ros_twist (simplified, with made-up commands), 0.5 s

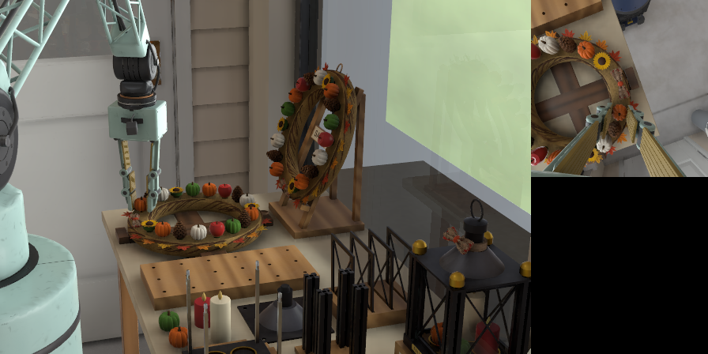R 853 -381 69, -1 0 -100, 48 88 0, 34. Base. Camera -1123 -53 858, 89 -29 -35, -31 -95 1

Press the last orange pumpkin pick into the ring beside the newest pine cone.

twist: {linear: {x: -0.001, y: -0.001, z: -0.024}, angular: {x: 0.00, y: 0.00, z: 0.00}}
gripper: {position: 0.000}
cmd_vel: {linear: {x: 0.000, y: 0.000}, angular: {z: 0.000}}
